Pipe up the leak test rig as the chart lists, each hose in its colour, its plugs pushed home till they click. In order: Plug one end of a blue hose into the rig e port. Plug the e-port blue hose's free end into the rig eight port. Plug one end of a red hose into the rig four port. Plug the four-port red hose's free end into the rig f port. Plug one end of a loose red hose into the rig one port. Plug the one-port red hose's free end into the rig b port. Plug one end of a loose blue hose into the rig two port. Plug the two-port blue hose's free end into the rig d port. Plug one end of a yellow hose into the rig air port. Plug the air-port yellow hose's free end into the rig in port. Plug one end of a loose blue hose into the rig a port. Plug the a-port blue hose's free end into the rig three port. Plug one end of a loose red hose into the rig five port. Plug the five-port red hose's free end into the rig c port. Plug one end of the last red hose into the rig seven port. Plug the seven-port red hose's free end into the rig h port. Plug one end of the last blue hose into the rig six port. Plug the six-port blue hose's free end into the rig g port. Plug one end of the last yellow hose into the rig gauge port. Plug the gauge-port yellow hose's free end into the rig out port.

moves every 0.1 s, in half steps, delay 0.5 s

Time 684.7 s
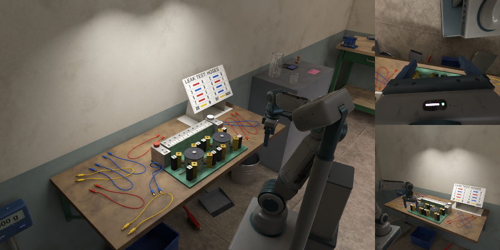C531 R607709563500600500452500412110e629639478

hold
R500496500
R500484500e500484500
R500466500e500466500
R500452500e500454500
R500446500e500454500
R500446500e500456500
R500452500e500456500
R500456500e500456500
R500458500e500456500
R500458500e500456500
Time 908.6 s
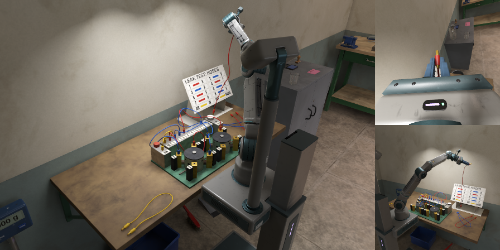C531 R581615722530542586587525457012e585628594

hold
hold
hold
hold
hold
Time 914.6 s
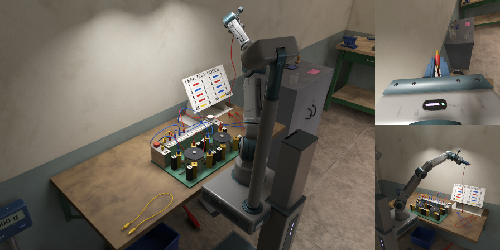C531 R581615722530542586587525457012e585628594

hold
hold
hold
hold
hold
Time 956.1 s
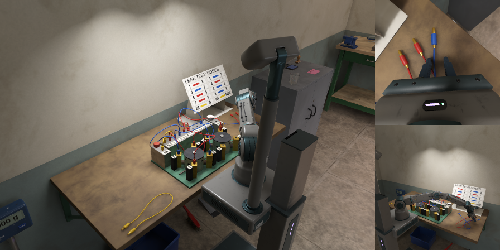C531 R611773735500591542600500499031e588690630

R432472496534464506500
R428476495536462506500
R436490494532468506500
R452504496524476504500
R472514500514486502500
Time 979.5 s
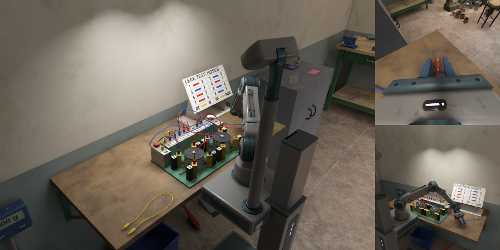C531 R633763693581555520524500403029e590664622

R498506500
hold
hold
R500500500500500500472
hold
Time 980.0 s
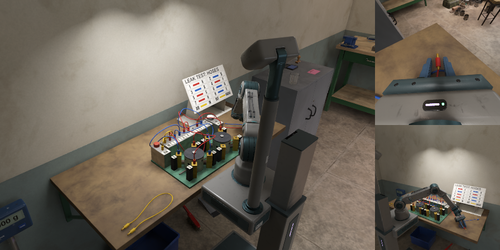C531 R635771694580557519523500403029e590671625

hold
hold
hold
hold
R500486498
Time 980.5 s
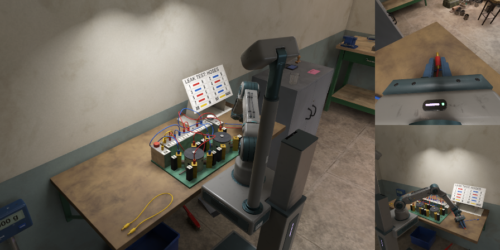C531 R634772694580557519523500403013e590671625

R500470496500502502500
R502440486498506508500
R504420474494512514500e532430466
R506400458494518524500
R508394446494522532500
R506390440496524538500
R504390438498524542500
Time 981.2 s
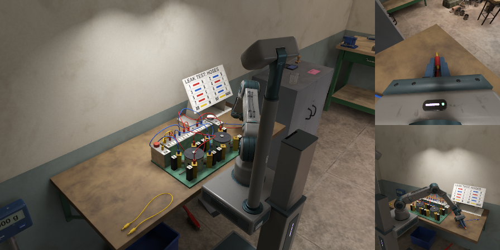C531 R634768693580557518522500403013e590669624

R502392440504522546500
R500398436506520548500e551420400
R491416424506518548500e547428398
R483442410504516550500
R473470394502516552500
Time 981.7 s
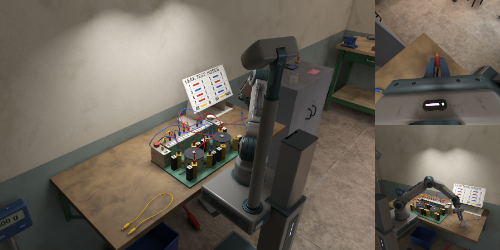C531 R635743682565576504506500400013e600647611

R461490384502516554500
R441500388502512554500
R421502403506510554500
R397502423508506552500
R384506435510504552500e498478436
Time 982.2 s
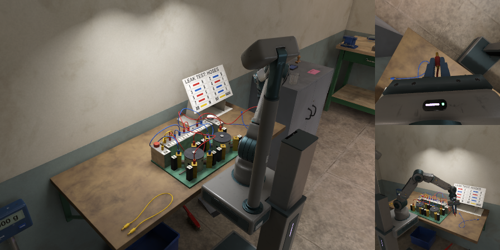C531 R633723664530595501490505401013e610628586

R376514445510502550500e504488450
R378524449510504548500e516496464
R382536455506506546500
R392546461504508542500
R418554471502506532500
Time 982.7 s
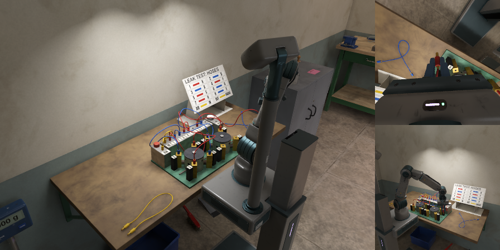C531 R614722640487599506480503402013e611617564

R446554480502504520500
R472544490500502510500
R490530496
R498516498
hold
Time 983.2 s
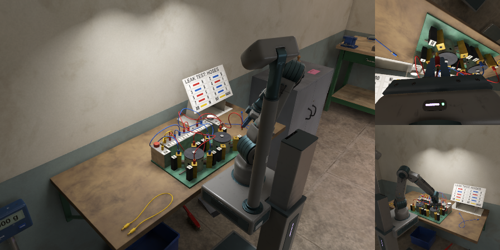C531 R586730629452587514474501403013e616617557

hold
hold
hold
R498506506
R496514512
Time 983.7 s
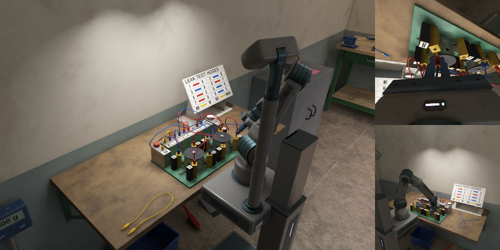C531 R581738627447583515473500404013e625622561

R494518512502500500500
R496516506
R498514500
R500514500
R500516500
R500520500
R500522500
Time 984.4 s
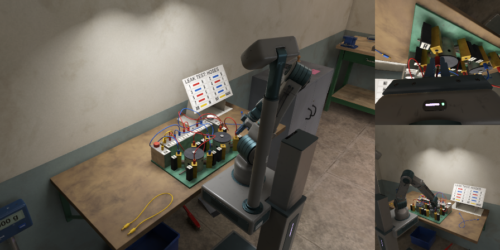C531 R580741628447583515473500404013e627624564

hold
hold
R494512502498500498500
hold
hold
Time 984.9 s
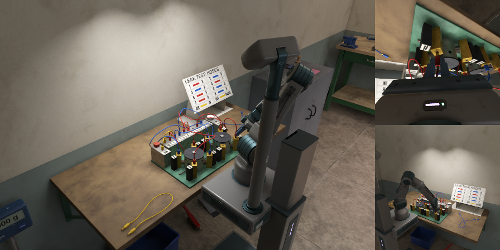C531 R580742628446582516473501404013e630626565

R498512502
R498522502
R498530502500500500500
R498532502
hold
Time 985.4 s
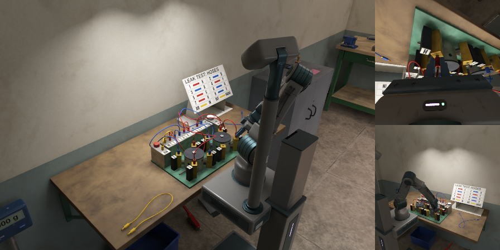C531 R580745628447583515472500404013e629627567

hold
hold
R498510502
R500506502
R500500502
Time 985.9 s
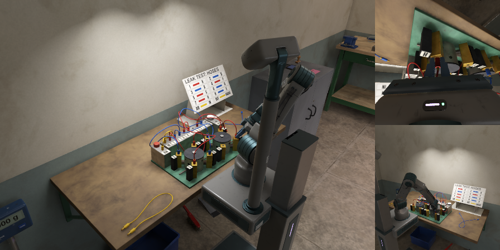C531 R580747628445582515473500404013e633629568

R502498502500500498500
R502496502
hold
hold
R500498502502500500514
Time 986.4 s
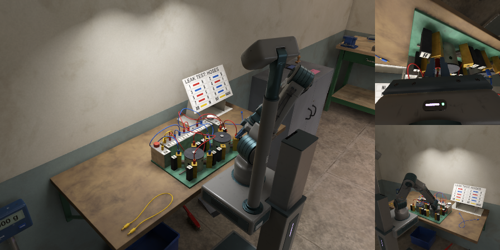C531 R580747628446583515473500404013e632629568

R500498502502500500507
R500494502
R500490500
hold
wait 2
R500500500498500500480
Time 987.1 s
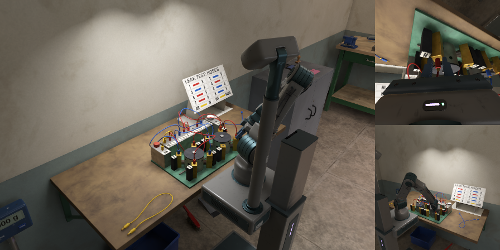C531 R580747628446583515473500404020e632629568

hold
hold
hold
hold
hold
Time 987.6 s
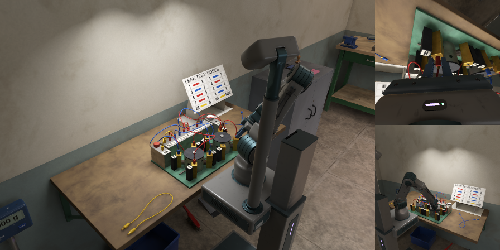C531 R581746628446583516473501404020e631628567

R502510500
R502520500500502498500
R502524500
R500528502
R496526502
R494522504
hold
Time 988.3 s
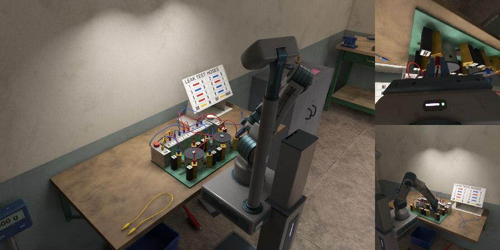C531 R580746628446583515473500404013e631628568

R496520504500500496500
hold
hold
R498514502
R500506502500500498500
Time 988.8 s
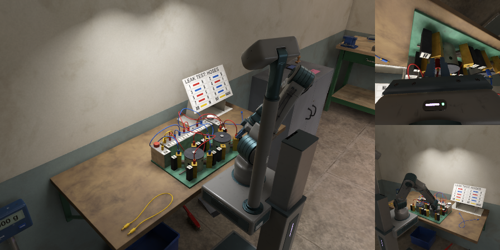C531 R581748628446583515472500404013e633630569

R500502502
R502498502
R500496502
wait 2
R500496502502500500515
R502496502502500500513
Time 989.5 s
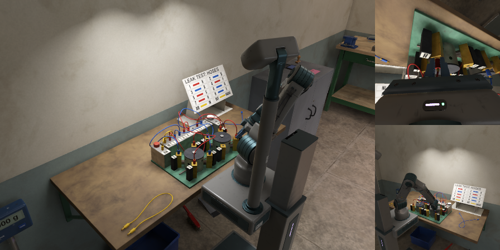C531 R581748628446583515473500404013e632629568

hold
hold
R502496498
R508484496
R520466502
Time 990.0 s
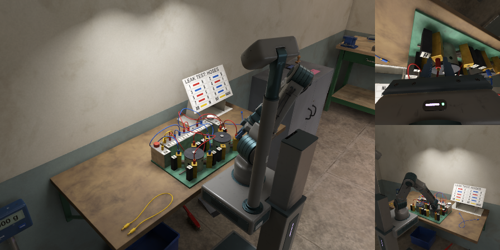C531 R581747628447583515473500404026e631629568

R536450516
R550438534
R558434550
R554430556502498500510
R540424556504496496500
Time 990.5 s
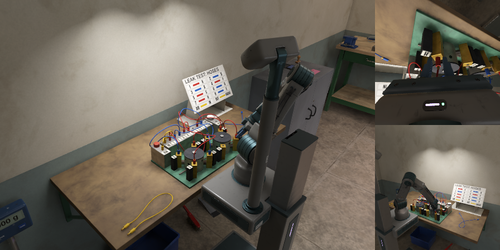C531 R582745628447583515473500404026e631628567

R526432564514490490500
R517454582524482480500
R515480604534476472500
R517496624542470466500
R517502634546468462500
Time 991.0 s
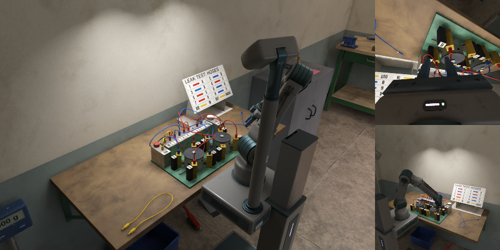C531 R595729638447583516473501404036e627623561

R517500640548468460500
R517498642546468458500
R517496640546468456500
R517496638544470454500
R517496638544470454500
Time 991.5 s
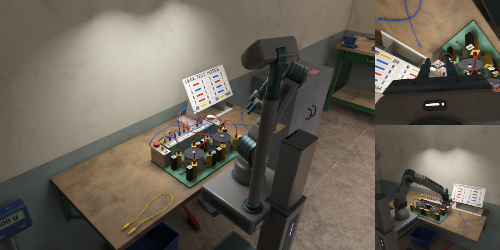C531 R599721662461587529495529405036e624624567

R515496638542472452500
R517496638542472450500
R515508628538472448500
R515530612532472446500
R511562592526470446500
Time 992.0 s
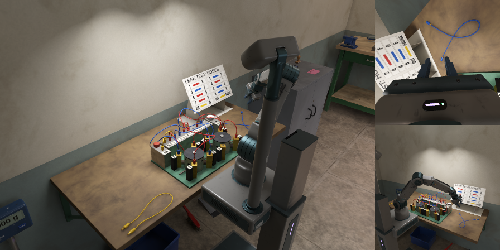C531 R604720697482583553536556425036e621631584

R509590572520468444500
R508612558514468444500
R508618552512468442500
R504612546512470446500e404596567
R502600536510474454500e416596555
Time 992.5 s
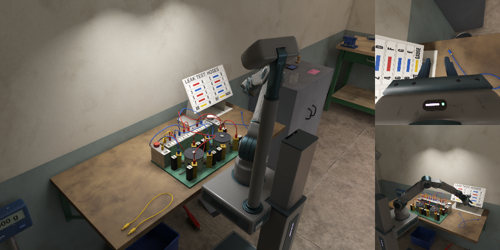C531 R608724728499567574575549456036e612643603

R504580524508482468500
R504556512506490484500
R502532504504496494500
hold
hold
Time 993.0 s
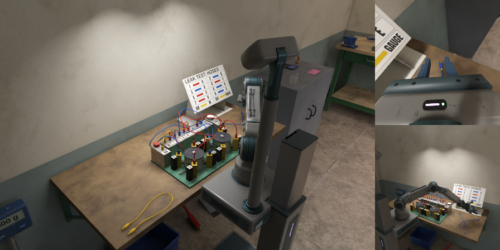C531 R609750742507557582598511484036e594663621

hold
hold
hold
R500514504498502500493
R500528510
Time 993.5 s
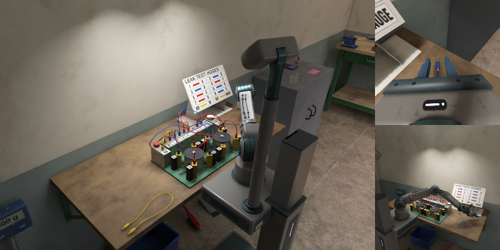C531 R610760744507554584600500491036e586675627

R498542512496502500500
R498542512
R498536508
R500530504
R500520502
R500512500
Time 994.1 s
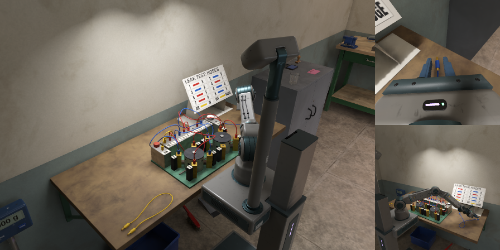C531 R610764745508555583600500490029e586678628

hold
hold
hold
R500500500498500500471
hold
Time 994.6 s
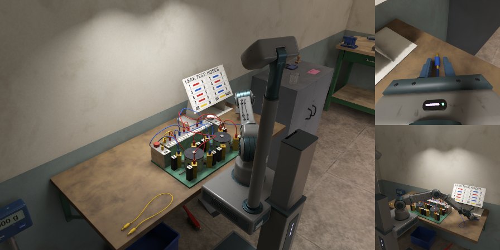C531 R610772747508556583599500490029e586686630

R502500500
hold
hold
hold
R500486498
R498468498502502502500
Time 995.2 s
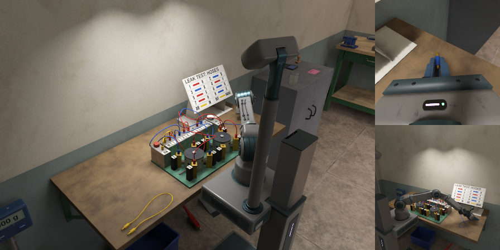C531 R610772747508556582599500490013e586687630

R492436494502508508500
R488412488502514516500
R480390480504520526500
R474382474506526534500
R470376472508528540500
R470374472508530542500
R472372472510528544500
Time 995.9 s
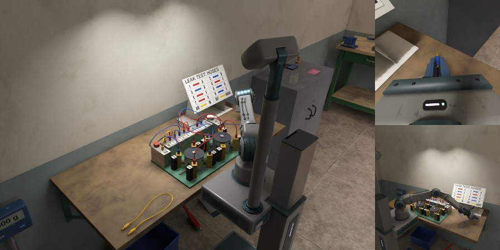C531 R609767746509556583599502488013e586682629

R470372472510526544500
R470374472512526544500
R470374474512524544500
R470374474514522544500
R472372474516522546500
